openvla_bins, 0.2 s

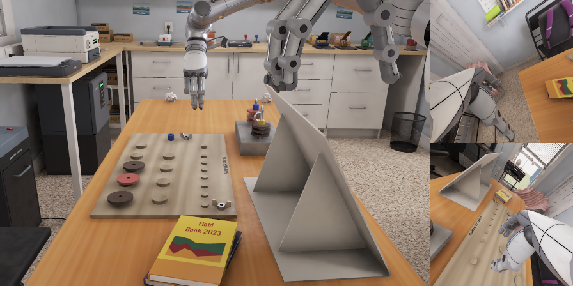R -46 -127 1192, 0 94 34, -8 34 -94, 65, tips 12 10 134, 25 91 136, 7 92 136, -11 43 71. L 118 -71 392, -1 94 34, 96 -8 27, 104, tips 9 10 133, 25 -112 135, 6 -113 135, -11 -113 131. Base. Camera 453, 2 -94 -34

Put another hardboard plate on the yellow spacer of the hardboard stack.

101 146 109 127 148 135 160 128 128 128 128 128 128 128 128 128 128 128 128 128 128 128 128 128 128 255 128 128 128 128 128 128 128 128 128 128 128 128 128 128 128
